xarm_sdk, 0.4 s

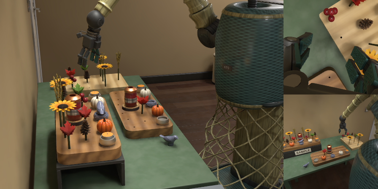R 663 -528 201, 9 -25 -96, -95 -31 -1, 80. Camera 1636 1153 746, -58 -73 -35, -78 62 0
arm.set_servo_cartesian([662.8, -528.4, 201.2, -179.7, -15.3, -72.2])
arm.set_gripper_position(611)

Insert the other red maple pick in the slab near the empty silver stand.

arm.set_servo_cartesian([670.2, -629.7, 181.8, -180.1, -15.1, -74.0])
